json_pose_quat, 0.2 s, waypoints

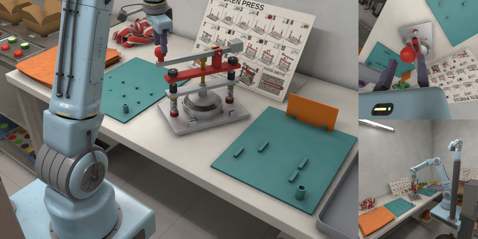R 496 146 1120, 1 -2 -100, 49 87 -1, 46. Base. Camera -245 -541 1580, 62 52 -59, 63 -78 -2
{"arm": {"position": [0.496, 0.146, 1.120], "rotation": [0.007, 0.253, 0.967, -0.006], "gripper": 0.046}, "base": [0.000, 0.000, 0.000]}

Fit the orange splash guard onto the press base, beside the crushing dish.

{"arm": {"position": [0.505, 0.127, 1.141], "rotation": [-0.006, 0.206, 0.978, -0.003], "gripper": 0.022}}
